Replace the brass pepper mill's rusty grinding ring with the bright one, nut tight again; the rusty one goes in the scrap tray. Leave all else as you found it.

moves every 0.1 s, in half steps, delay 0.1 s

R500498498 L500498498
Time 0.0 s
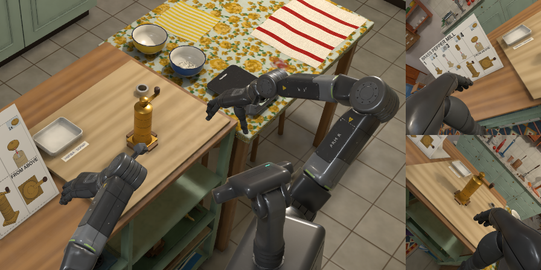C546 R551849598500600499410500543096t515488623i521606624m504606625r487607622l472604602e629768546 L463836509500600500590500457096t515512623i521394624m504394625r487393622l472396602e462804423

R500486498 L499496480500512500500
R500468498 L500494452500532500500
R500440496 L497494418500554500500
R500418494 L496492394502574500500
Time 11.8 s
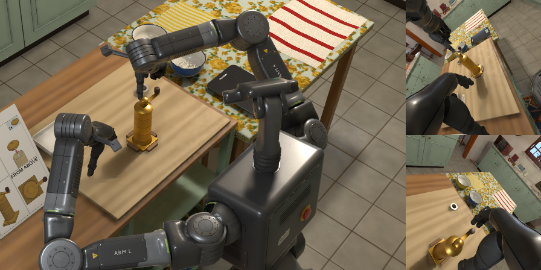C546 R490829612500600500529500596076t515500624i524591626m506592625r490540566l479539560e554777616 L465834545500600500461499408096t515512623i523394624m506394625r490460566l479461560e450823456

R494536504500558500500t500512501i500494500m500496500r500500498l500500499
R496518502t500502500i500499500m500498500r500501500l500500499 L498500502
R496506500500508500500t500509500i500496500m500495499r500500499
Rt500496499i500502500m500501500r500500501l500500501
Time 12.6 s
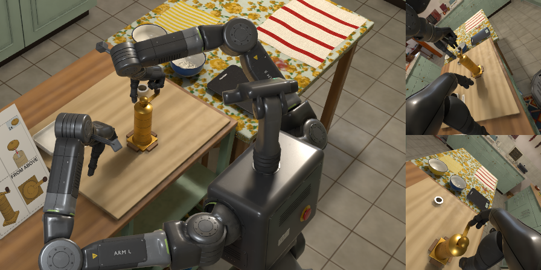C546 R489835612500600500559500581070t515504625i524589625m506590625r490540566l479539560e547778609 L466833545500600500461500408096t515512623i523394624m506394625r490460566l479461560e450823457

R492504502 L494504500
R490504500 L492504500
hold
hold
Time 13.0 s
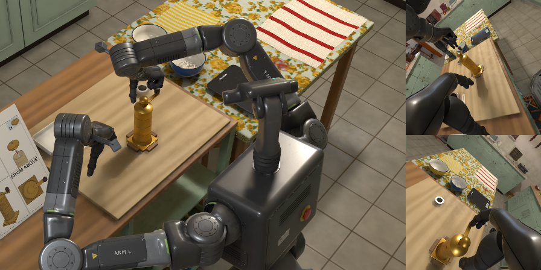C546 R488836612500600500559500581070t515504625i524589625m506590625r490540566l479539560e546778609 L465834546500600500461500408096t515512623i523394624m506394625r490460566l479461560e450823457

hold
R498520500500526500500t500504500i500495500m500495500
R500536500500550500500t500510500i500489500m500489500
R500540502500542498500t500511500i500488500m500488500
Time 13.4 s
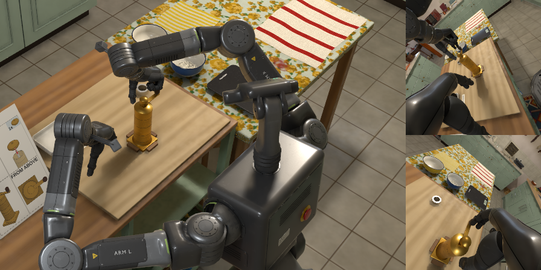C546 R489838612500600500568500573066t515506625i524587625m506587625r490540566l479539560e545779609 L465834545500600500461500408096t515512623i523394624m506394625r490460566l479461560e450823457

R498528502500518498500t500510500i500488500m500488500
R496514500500504500500t500510500i500488500m500488500
Rt500509500i500488500m500488500
Rt500510500i500488500m500488500
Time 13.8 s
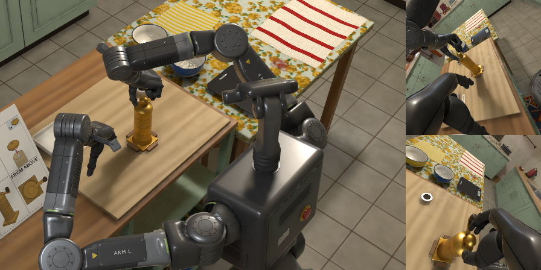C546 R489843612500600500578500563037t515519625i524571626m506571625r490540566l479539560e542784609 L465834546500600500461500408096t515512623i523394624m506394625r490460566l479461560e450823457

Rt500511500m500489500
Rt500511500i500494500m500495500
Rt500501499i499498499m500499499l500500499
Rt501509497i499494498m500496497r500500498l500500498
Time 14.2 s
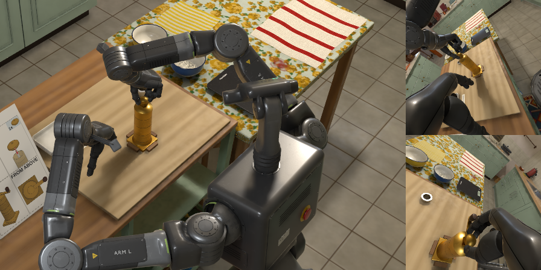C546 R489843612500600500578500563020t515528625i524563626m506563626r490540566l479539560e542784609 L465834546500600500461500408096t515512623i523394624m506394625r490460566l479461560e450823457

Rt502517493i498490496m500491495r500500497l501500497
R496502500500494500500r500500497
R496500500500488500500t501512496i499492497m500493497r500500497l501501497
R496498500500478500500i499493498r500500497
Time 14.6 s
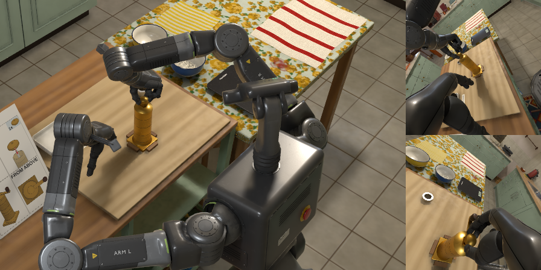C546 R489843612500600500576500565018t515529624i524562625m507562625r490540563l479539557e542784610 L465834546500600500461500408096t515512623i523394624m506394625r490460566l479461560e450823457

R496498498500468500500r500500497l501500498e526476511
R496500498502458500500m499494498r500500497l500500498
R496500500502444500500
R496500500500422498500r500501497l500500498
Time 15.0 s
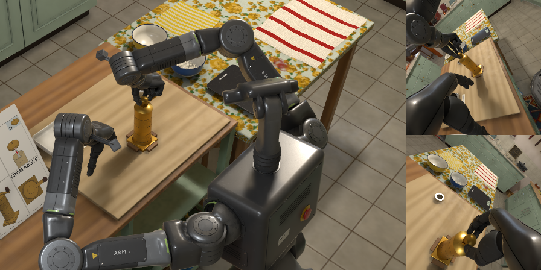C546 R489843612500600500557500582019t516529624i524562625m506562625r490540560l479540554e545781611 L465834546500600500461500408096t515512623i523394624m506394625r490460566l479461560e450823456

R496498500500400498500e576474547
R496498500500388500500t500513496i498492497l500501498
R498498498500386500500t500515496i498491497m500493497r500501498
R498500498500388500500t500517495i498490497m500492497e603510570
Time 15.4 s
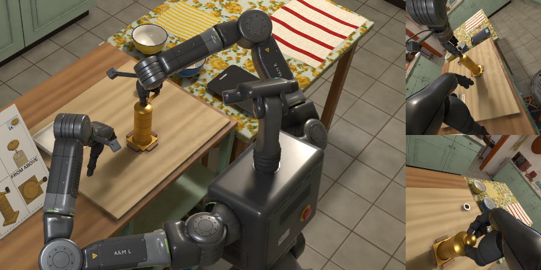C546 R489843612500600500488500599018t516529623i524562625m506562625r490541557l479540552e557777619 L465834546500600500461500408096t515512623i523394624m506394625r490460566l479461560e450823456

R498500500500386498500t500518494i498489496m500491496r499501499l500501499
R498498500500386498500r499502499
R498500500500388500500e597552562
R498500502498398500500
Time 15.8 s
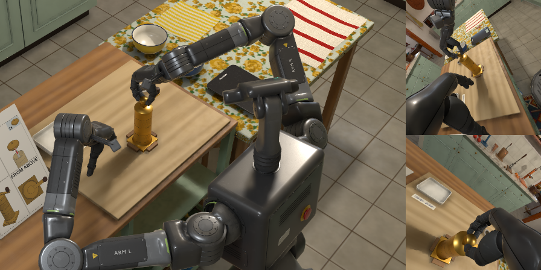C546 R489843612501600501418501557018t516529623i523562625m506562625r490542556l478542551e575783633 L465834546500600500461500408096t515512623i523394624m506394625r490460566l479461560e450823456

R498500502498406500500
R498500504498410500500
R498500504498410500500
R496500502498410498500
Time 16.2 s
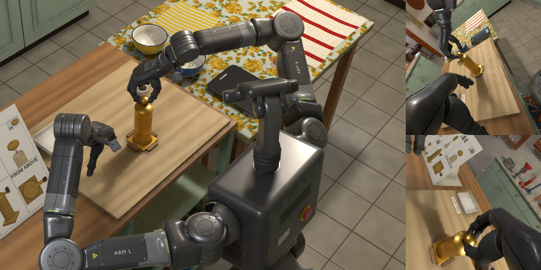C546 R490843612500600501400500500018t516529623i523562625m506562625r490543556l478542551e584794641 L465834546500600500461500408096t515512623i523394624m506394625r490460566l479461560e450823456

R496500502498406498500t499517494
R496502502498402498500
R496502502500396498500
R496502502500390498500e429528485
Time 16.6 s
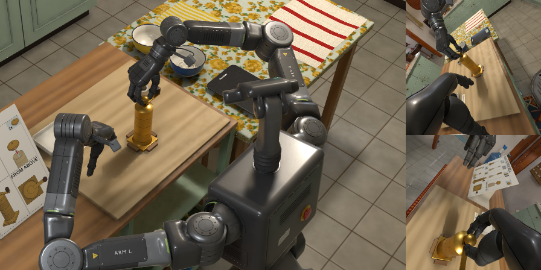C546 R490843613500600501428500430018t516529623i523562625m506562625r490543556l478542551e579806643 L465834546500600500461500408096t515512623i523394624m506394625r490460566l479461560e450823456

R494502500498386496500
R494500500498386496500
R496500500498418496500t498517495e433500467
R496500500500464498500
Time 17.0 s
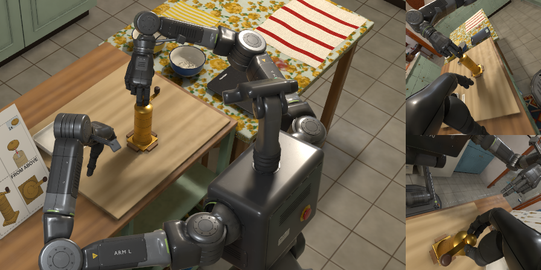C546 R489843613499600500500500400018t516529623i523562625m506562625r490543556l478542551e560811637 L465834546500600500461500408096t515512623i523394624m506394625r490460566l479461560e450823456

R498500502
R498500502500498498500t499515496i499491497m500492497
Rt499517495i499490497m500491497
Rt499518494
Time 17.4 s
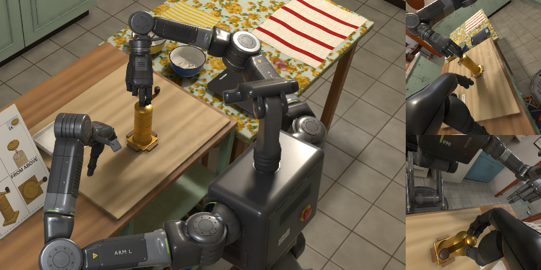C546 R490842613500600500508500400018t515529624i523562625m506562625r490543556l478542551e555810634 L465834546500600500461500408096t515512623i523394624m506394625r490460566l479461560e450823456

Rt499512497i499493498m500494498
R496502502502498500500t500502499i499498499m500498499
R496502502502510500500t501499500i499501500m500500499
R496502502502554500500t500498500i499501500m500501500
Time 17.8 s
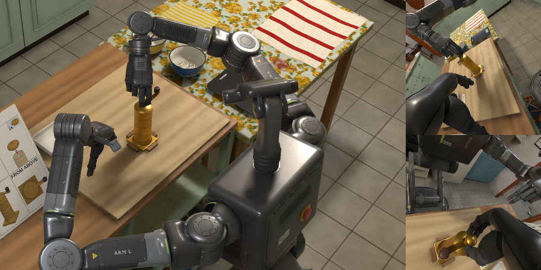C546 R489843613500600500508500400019t514529624i524563625m506563625r490543556l478542551e555810634 L465834545500600500461500408096t515512623i523394624m506394625r490460566l479461560e450823456

R496502502500598500500t500498500i500501500m500501500e604496552
R498500502500618500500t500497500i500502500m500502500
R498500500500620502500i500503499m500502499e618472535
R496498498498610504500m500502499
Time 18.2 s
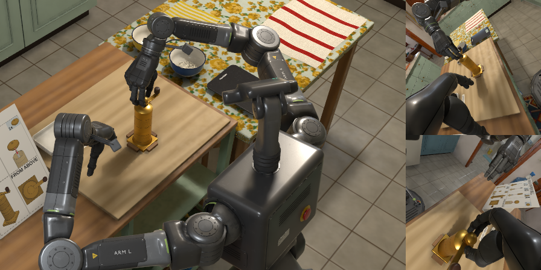C546 R490843613501600501444502417026t514526624i524567626m506567625r490543556l478542551e569809641 L465834546500600500461500408096t515512623i523394624m506394625r490460566l479461560e450823457

R496498496498602504500e582446505
R496502498498596502500 L496504498
R496500498500592502500m500499500
R498502498500590502500i500501501m500501501r500498504l500499504e527440481
